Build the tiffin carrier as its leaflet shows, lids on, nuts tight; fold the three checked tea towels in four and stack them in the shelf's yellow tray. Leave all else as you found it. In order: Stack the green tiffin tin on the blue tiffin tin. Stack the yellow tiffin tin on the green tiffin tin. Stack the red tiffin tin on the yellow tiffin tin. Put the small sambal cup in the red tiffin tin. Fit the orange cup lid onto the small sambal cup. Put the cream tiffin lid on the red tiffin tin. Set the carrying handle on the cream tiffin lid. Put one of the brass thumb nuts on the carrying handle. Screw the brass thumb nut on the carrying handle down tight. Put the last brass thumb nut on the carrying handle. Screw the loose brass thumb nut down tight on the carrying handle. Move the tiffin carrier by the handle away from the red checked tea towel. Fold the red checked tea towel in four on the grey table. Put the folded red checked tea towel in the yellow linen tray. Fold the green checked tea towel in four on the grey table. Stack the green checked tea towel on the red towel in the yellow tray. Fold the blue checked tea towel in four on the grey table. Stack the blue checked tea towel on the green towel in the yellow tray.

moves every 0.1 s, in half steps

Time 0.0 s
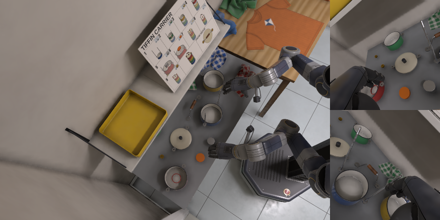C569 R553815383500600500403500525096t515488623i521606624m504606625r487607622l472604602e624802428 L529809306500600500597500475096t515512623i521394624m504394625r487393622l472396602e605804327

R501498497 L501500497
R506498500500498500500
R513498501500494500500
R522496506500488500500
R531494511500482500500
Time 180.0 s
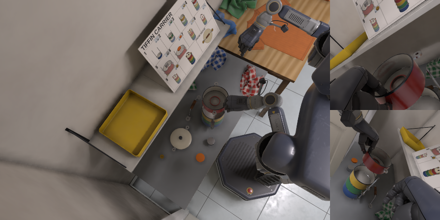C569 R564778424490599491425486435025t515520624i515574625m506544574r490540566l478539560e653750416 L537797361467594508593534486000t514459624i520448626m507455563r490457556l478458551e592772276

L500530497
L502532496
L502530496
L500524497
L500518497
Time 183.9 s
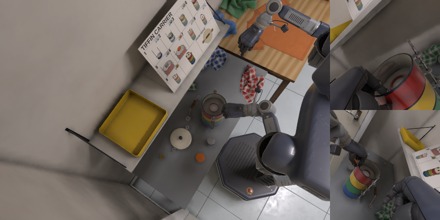C569 R565778425490599491425486435025t515520624i515574625m506544574r490540566l478539560e653750416 L537820361466594508593534486000t513461624i520446626m507455563r490457556l478458551e586775274

Lt501504500i500496500
Lt501512500i498487499m500501505r500500503l501502502
L502498496t501509501i497489500m500500506r500501504l500501503
Lm500500506r500502507l501502506
Li497498500m500500506r500501504l500501503
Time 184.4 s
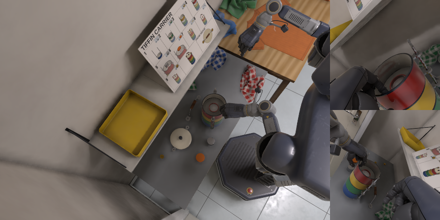C569 R564778425490599491425486435025t515520624i515574625m506544574r490540566l478539560e653750416 L537820360466594508593535486012t514472624i517434626m507455569r490458560l478460554e586775274

Lr500499503l501502503
Lt500501500m500501504r500500502l501501503
Li499500500
Lr500500502
Lr500500502
L500498497r500501501
L500488497r500501501
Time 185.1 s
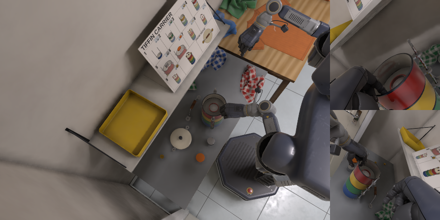C569 R564778425490599491425486435025t515520624i515574625m506544574r490540566l478539560e653750416 L537820360466594508593535486013t515473625i515433626m507457574r490459565l479461559e586775274

L500474497
L501458499
L500448497
L500442497
L500440494t500501500i500499500
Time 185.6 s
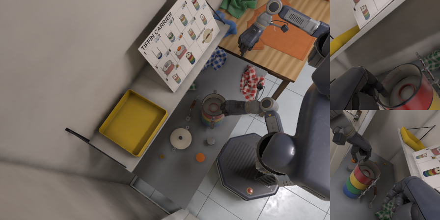C569 R564778425490599491425486435025t515520624i515574625m506544574r490540566l478539560e653750416 L537808361466594508593534486013t515473625i515433626m507457574r490460566l479461559e588774274

L492442483499504499500
L482450468497510494500t501503500i500497500
L469470447498516491500t501504500i500497500e503490449
L458490430495520488500e518478436
L453500421495522488500t500505500i500495500e529466436
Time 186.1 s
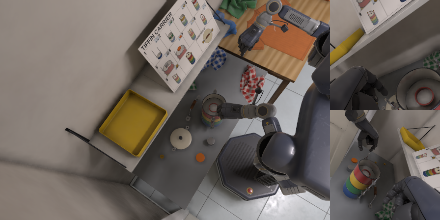C569 R564778425490599491425486435025t515520624i515574625m506544574r490540566l478539560e653750416 L531798350474596509593528474019t515477625i515430626m507456574r490460566l479461559e590771264

L452504420495520488500t500503500i500497500
L453514424492520488500t500507500i500493500
L456524430492522488500t500502500i500498500
L464544441494520487500t500507500i500493500
L471564456494518487500t500502500i500498500
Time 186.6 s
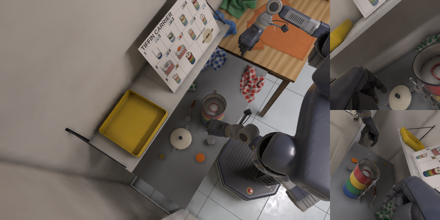C569 R565778425490599491425486435025t515520624i515574625m506544574r490540566l478539560e653750416 L519804332487599507588515455028t515483625i515424626m507456574r490460566l479461559e595764253

L486580475492514488500t500507500i500493500
L498584491495508491500t500502500i500498500
L503584500496506493500t500507500i500494500
L505580503496504493500t500503500i500497500
L504570504495504494500t500505500i500495500
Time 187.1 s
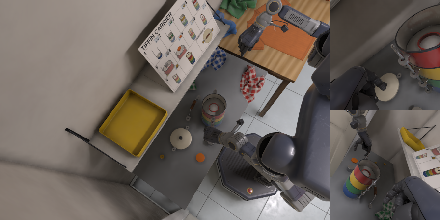C569 R564778424490599491425486435025t515520624i515574625m506544574r490540566l478539560e653750416 L518827330497600502584504446039t515490625i515416626m507456574r490460566l479461559e591767254

L504558504496504496500t500504500
L503542503499502496500
L503528500500502497500
L501514499
L502504496
